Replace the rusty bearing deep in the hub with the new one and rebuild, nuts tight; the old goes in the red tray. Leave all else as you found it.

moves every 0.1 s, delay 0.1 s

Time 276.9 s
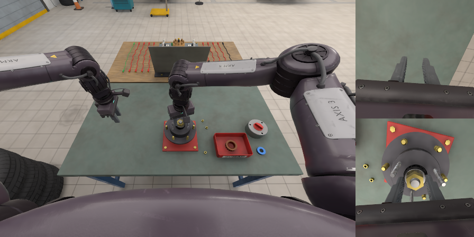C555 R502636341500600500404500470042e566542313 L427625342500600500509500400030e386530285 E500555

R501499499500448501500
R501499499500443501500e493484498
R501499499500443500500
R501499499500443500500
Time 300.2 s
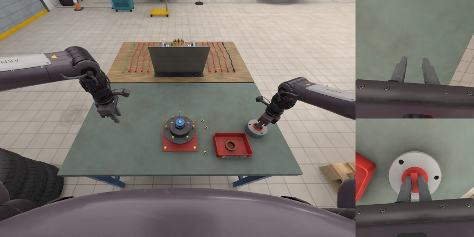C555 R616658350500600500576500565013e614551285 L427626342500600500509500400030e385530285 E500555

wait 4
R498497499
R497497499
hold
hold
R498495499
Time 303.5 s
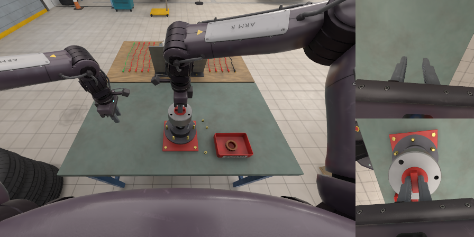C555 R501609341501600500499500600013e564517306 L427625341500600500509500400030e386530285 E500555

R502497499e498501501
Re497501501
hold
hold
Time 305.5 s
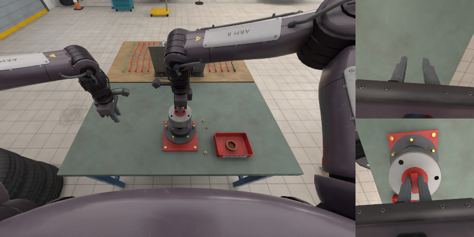C555 R501613342500600500499500600013e563520307 L427625341500600500509500400030e386530285 E500555

hold
R502496497
hold
hold
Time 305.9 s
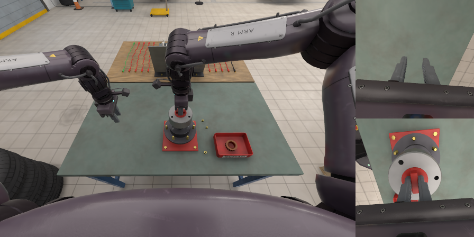C555 R501612340500600500499500600013e565519307 L427625341500600500509500400030e386530285 E500555

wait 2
R502497498
R503498498
R503498498
hold
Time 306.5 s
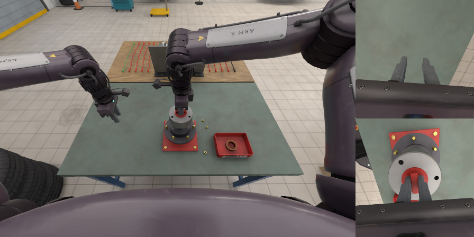C555 R502612340500600500499500600013e565519307 L427625341500600500509500400030e386530285 E500555

hold
R501497498
hold
R500497499
R500496501500499500500
R499496501
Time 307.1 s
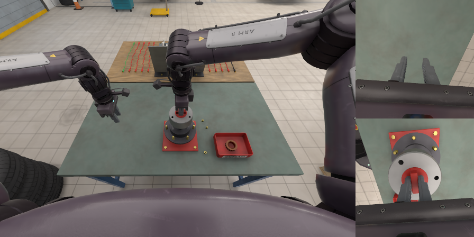C555 R502613340500600500499500600013e565519307 L427625341500600500509500400030e386530285 E500555

R499495501
hold
hold
hold
R501499499
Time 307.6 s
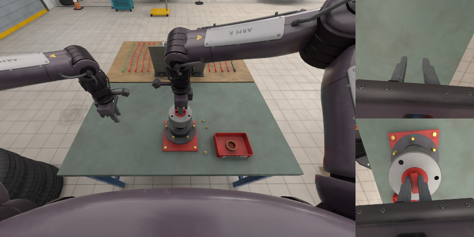C555 R501612341500600500498500600013e564519307 L427625341500600500509500400030e386530285 E500555

R501501499
R502502498
R502501498
R501501498
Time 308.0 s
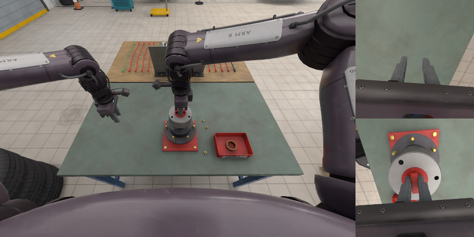C555 R501614341500600500498500600013e564520307 L427625341500600500509500400030e386530285 E500555

R501500499
hold
hold
hold
R501504498
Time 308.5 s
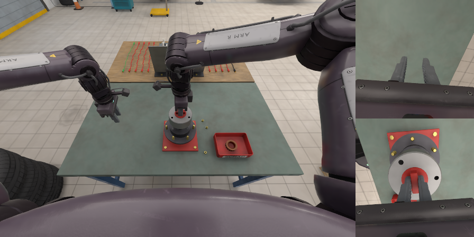C555 R501615341500600500498500600013e564521308 L427625341500600500509500400030e386530285 E500555

R501512498
R501517498
R501516499
R501514498
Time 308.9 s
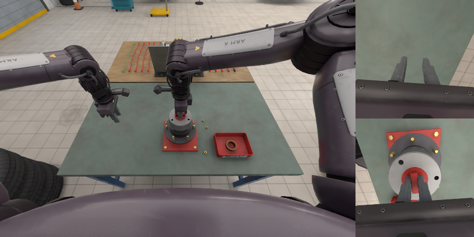C555 R501621341500600500498500600013e563523309 L427625341500600500509500400030e386530285 E500555

R501512498
R501509498
R501506499
R501502499
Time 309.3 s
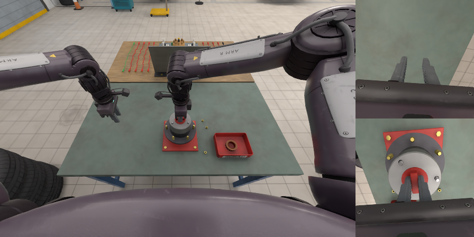C555 R501628341500600500498500600013e562527310 L427625341500600500509500400030e386530285 E500555

hold
hold
R501501498500500500517
hold
hold
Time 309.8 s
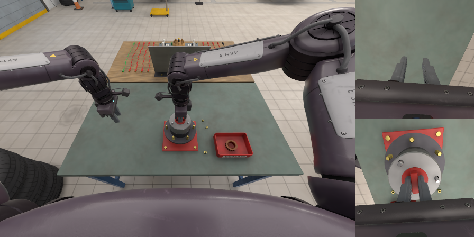C555 R501628342500600500498500600013e562528311 L427625342500600500509500400030e386530285 E500555

hold
hold
hold
R502495500
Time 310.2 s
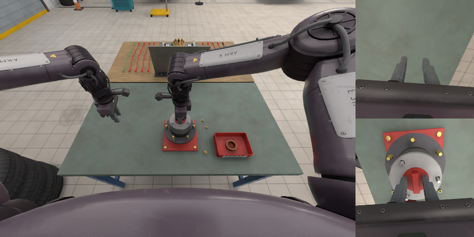C555 R501628342500600500498500600029e562528311 L427625342500600500509500400030e386530286 E500555

R502483500
R503475500500504500489
R507475502500509500500
R517485508500515500500
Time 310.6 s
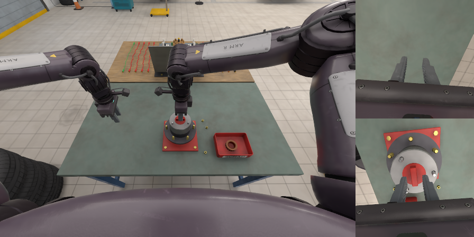C555 R502621342500600500502500600030e564525309 L427625342500600500509500400030e386530285 E500555

R530498518500522500500
R539511525500525500500
R544522528500525500500
R544530527500524500500
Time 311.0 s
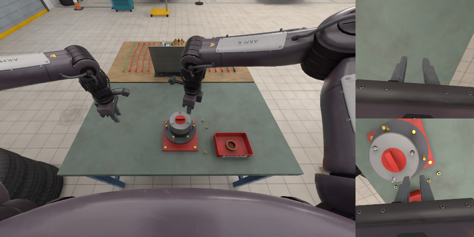C555 R515622351500600500535500594019e571526309 L427625342500600500509500400030e386530285 E500555

R541536525500523500500
R536541522501521500500e503526505
R532546519501520500500
R525548515501517500500
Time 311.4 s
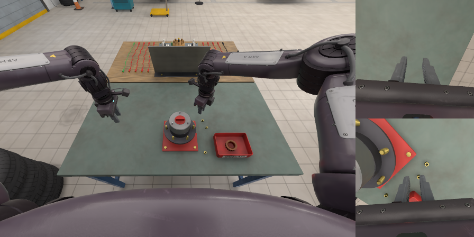C555 R532640362500600499564500577019e576537310 L427625342500600500509500400030e385530285 E500555

R517549510500514499500
R509540505500510500500
R504527501501507500500
R502514499
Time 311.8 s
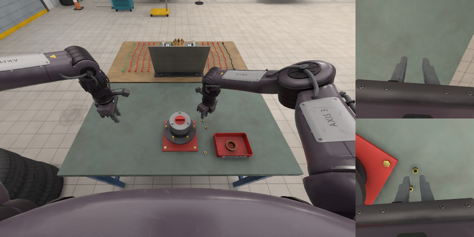C555 R539659366500600499578501562019e574550311 L427625341500600500509500400030e385530285 E500555

R500505498501501500500
hold
hold
hold
R500508501
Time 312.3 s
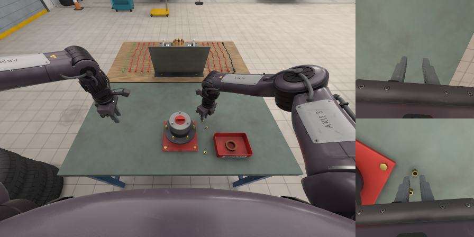C555 R539662366500600500580500561019e573553312 L427625341500600500509500400030e385530285 E500555

R500516502
R500518500
R500514499
R501508498
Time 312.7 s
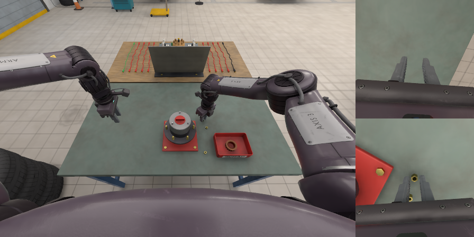C555 R538667367500600500579500561019e570557312 L427625341500600500509500400030e386530285 E500555

hold
hold
R501499499500501500481
R501499499
